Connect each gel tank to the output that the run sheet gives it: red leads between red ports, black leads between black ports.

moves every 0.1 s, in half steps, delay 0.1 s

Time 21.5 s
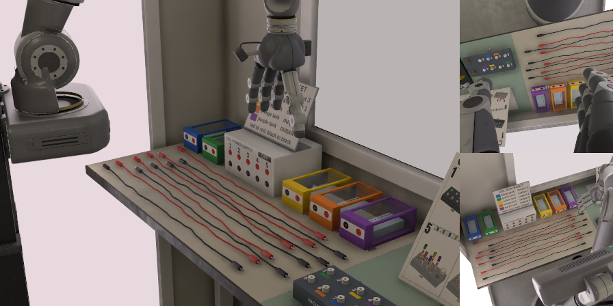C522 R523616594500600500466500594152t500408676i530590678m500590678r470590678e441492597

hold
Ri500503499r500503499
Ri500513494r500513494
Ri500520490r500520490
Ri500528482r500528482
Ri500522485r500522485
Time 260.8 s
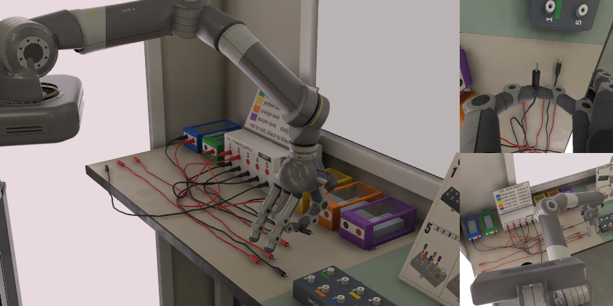C522 R531681593496600497419495441000t500487658i530602673m500508660r470597675e471571659

R403420547498470508500i500496502r500498501
R407430562498468510500e422422562
R410440577498468510500e411434563
R413450590498466510500e399440562
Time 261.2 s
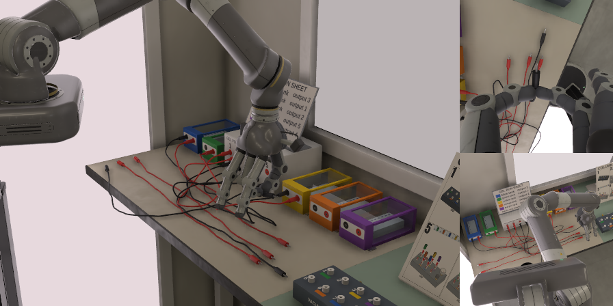C522 R511664602494600495433493426000t500487658i530597676m500508660r470595676e455551671

R417458600498466510500e392450559
R424466605498466508500
R428476613496466507500
R433484618496466507500
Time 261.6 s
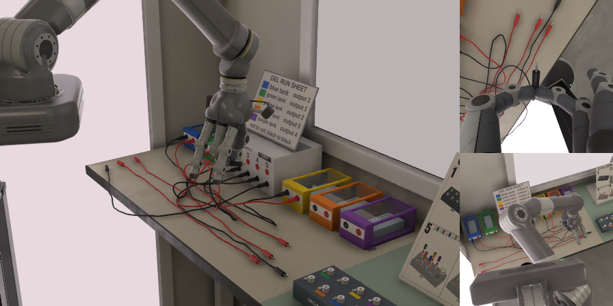C522 R493654623491599492454489412000t500487658i530596676m500508660r470595676e431539685

R437490621496468507500
R441496620496468507500e394496531
R444502622497466505500e401506526
R450508624497466505500
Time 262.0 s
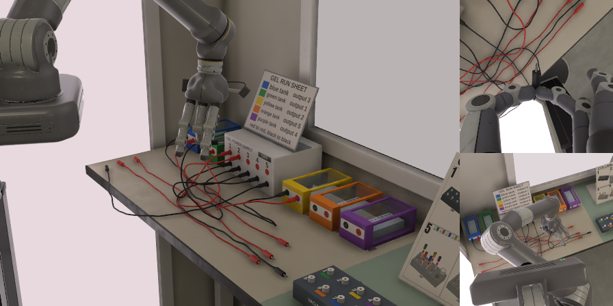C522 R478651649490598486478484404000t500487658i530596676m500508660r470595676e406535693

R454514627497468505500
R458520626495468505500
R460526624495468503500
R464532625497468503500e455538516
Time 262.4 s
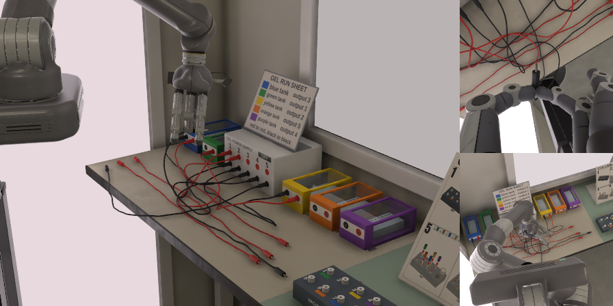C522 R468654677492597479504479402000t500487658i530596676m500508660r470595676e388539697

R469536624497468503500
R475544624496468501500
R480552621496466501500
R485560618498468501500
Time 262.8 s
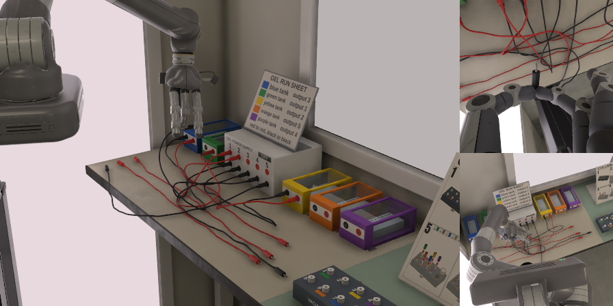C522 R462661701495596474526476406000t500487658i530596676m500508660r470595676e380549701

R491566615498474500500e513580524
R499576609498480500500
R507584600500486500500
R514582581502492500500
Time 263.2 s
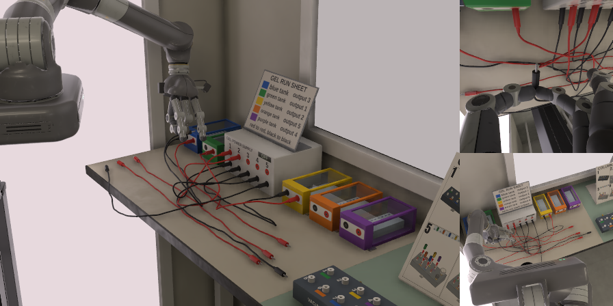C522 R459677730501595469547472416000t500487658i530596676m500508660r470595676e383566706

R519572560
R517556539504498499500
R517540523
R514522510
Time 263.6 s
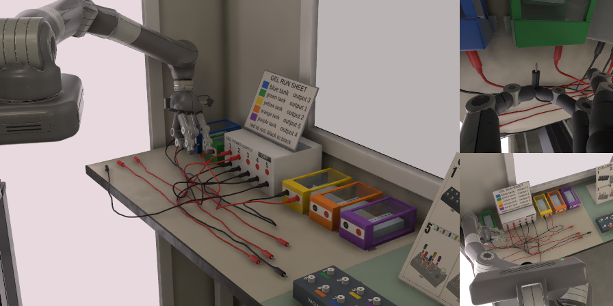C522 R461693744502595468551471419000t500487658i530596676m500508660r470595676e394583707

hold
R502500499
hold
hold
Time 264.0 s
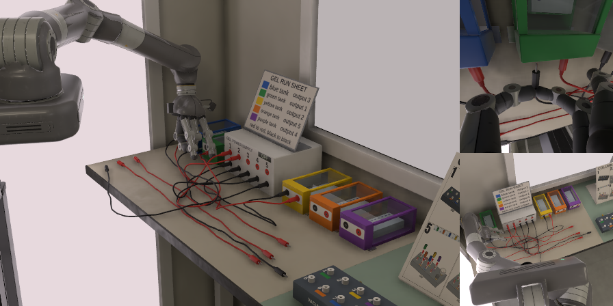C522 R463696746503595469551472418000t500487658i530596676m500508660r470595676e396586707

hold
R502500500
R505500503
R511500507
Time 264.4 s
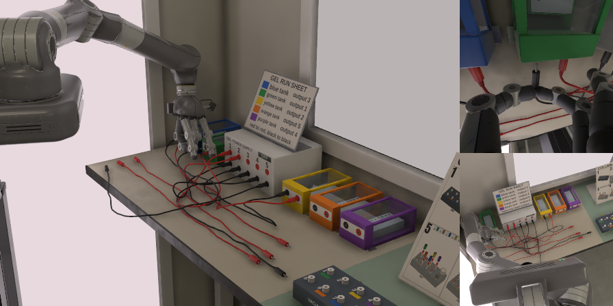C522 R463696746503595470551472418000t500487658i530596676m500508660r470595676e396586707

R513500507
R511502507
R507502504502502499500
R507500504503502497500
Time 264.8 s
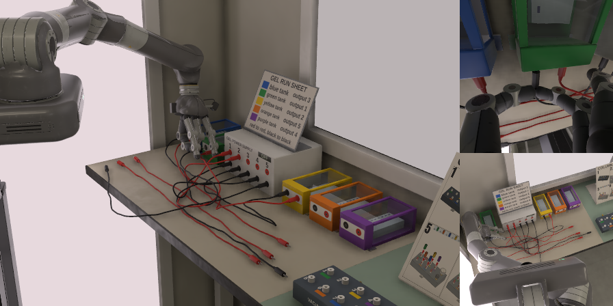C522 R465696747503595469551472418000t500487658i530596676m500508660r470595676e400588706

R505496503503500495500
R506494501504500493500
R504494501503500495500
R506498499
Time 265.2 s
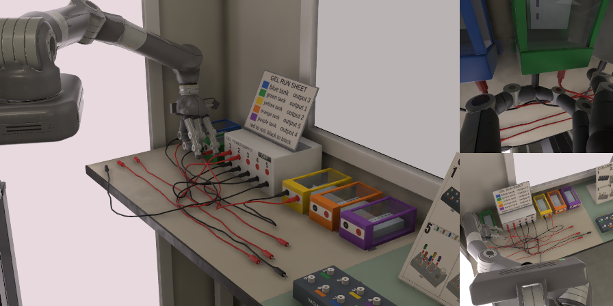C522 R466696748506596472549472417000t500487658i530596676m500508660r470595676e398587706

hold
hold
Rt500507496i500499500m500489494
R506498501503500495500
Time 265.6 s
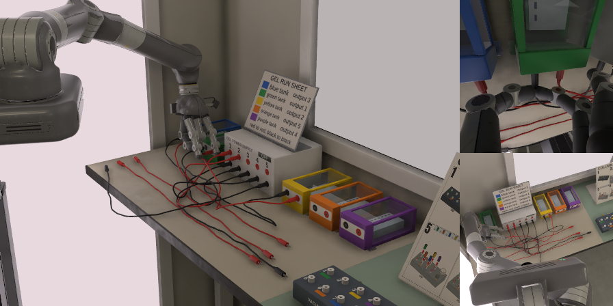C522 R467696748507596472549473417000t500486658i530596676m500508660r470595676e397586706

R510498502507502489500m500488493
R509496504507502489500
R513494505504500491500
R517494506504500493500
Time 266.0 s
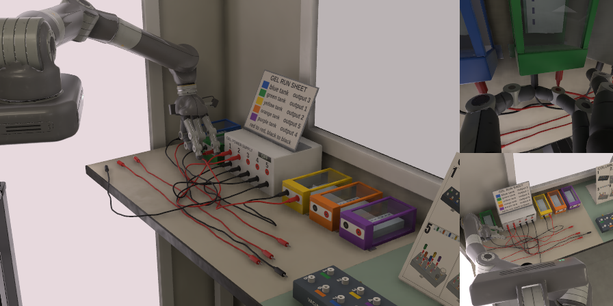C522 R468696748512596475547473416000t500486658i530594676m500508660r470595676e393585707

R519494507
R519496507
R521494507
R526494510
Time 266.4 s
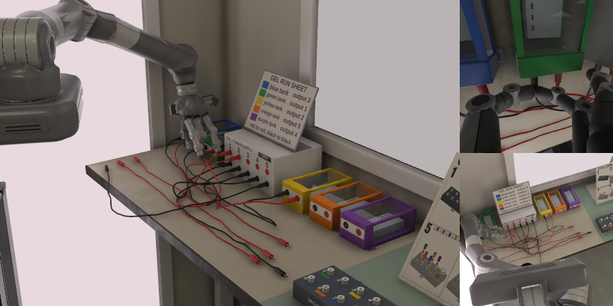C522 R469696749514596477546473416000t500486659i530594676m500508660r470595676e393585707

R524494510
R521494507e502506499
R516496504
R512496501
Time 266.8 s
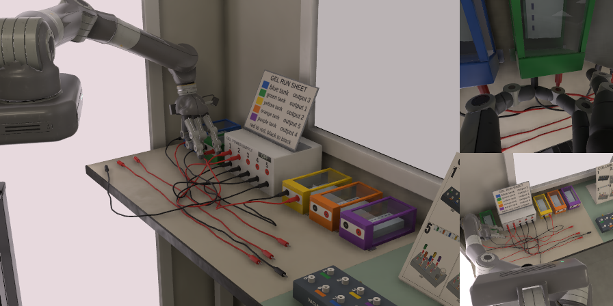C522 R469695749514596477546473416000t500486659i530594676m500508660r470595676e393586707

R508498500
R506498499
hold
R506498499
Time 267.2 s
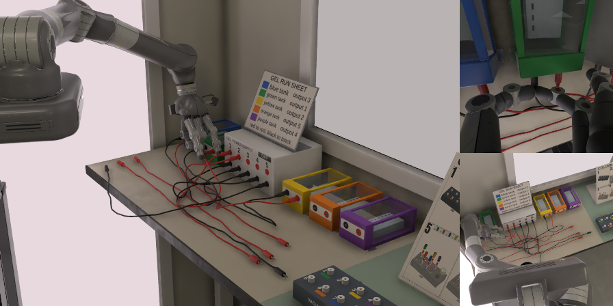C522 R469695749514596477546473416000t500486659i530594676m500508660r470595676e392586707

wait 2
R504498499i500502499m500490494r500502499
Rt500503497i500513493m500497497r500513493
R502498499t500497498i500517491m500506499r500521487
R501498496t500494499i500522486m500510500r500520488
Rt500494500i500519487m500511501r500516489
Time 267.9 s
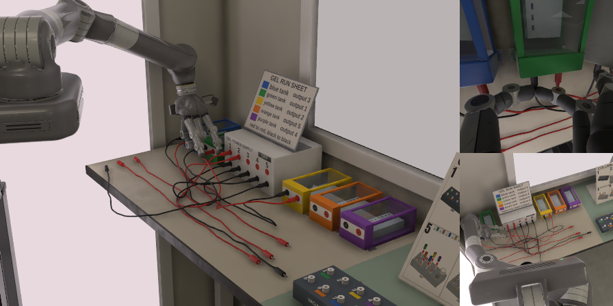C522 R469695749515596477546473416002t500484658i530607670m500509659r470609669e391586707

R499498498t500495500i500514489m500507501r500512490
Rt500496500r500507494
R496498499t500499500
R499482498i500504496r500505496
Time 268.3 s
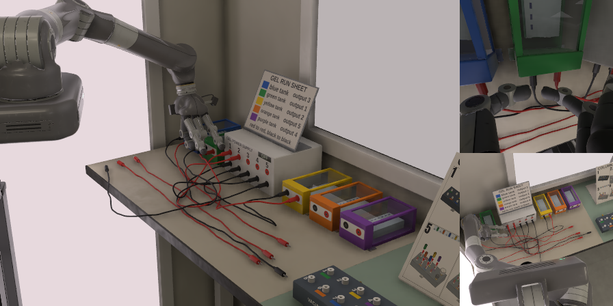C522 R468695749515596477546473416016t500479658i530621660m500518660r470621660e391585707

R501464496t500501500i500505496r500502498
R506464485r500501499
R515474464
R527474439i500501499r500503497
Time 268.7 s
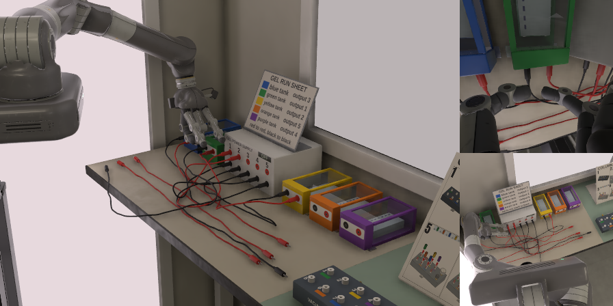C522 R469689746515596477546473416015t500479657i530624657m500518660r470623659e389580707

R539470415
R545468398e501450494
R549468390498498500500e506454493
R549470386500490502500
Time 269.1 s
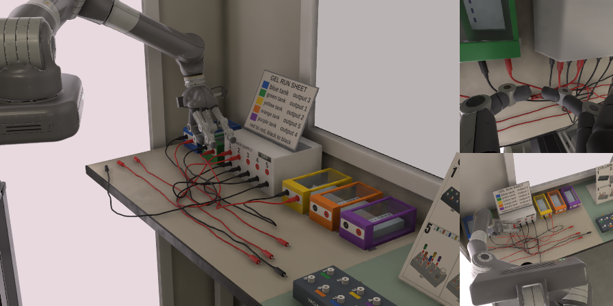C522 R477683730515596478546473415015t500480657i530625657m500518660r470623659e388570706

R550472384501480502500
R548476382501466502500
R550476384503452503500
R550478384505444505500e583404452
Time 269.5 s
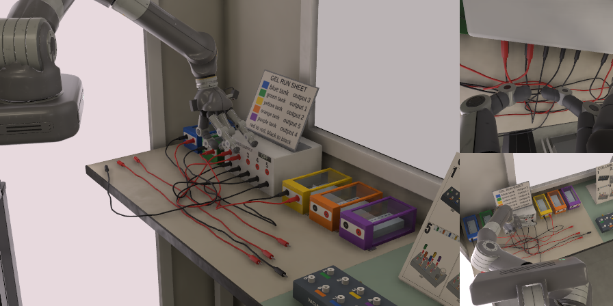C522 R489677701517597483563476427015t500480657i530625657m500518660r470623659e396555703

R550482384503444507500e602408436
R546486392503448507500e608418425
R542488401503450507500
R540490407501452506500
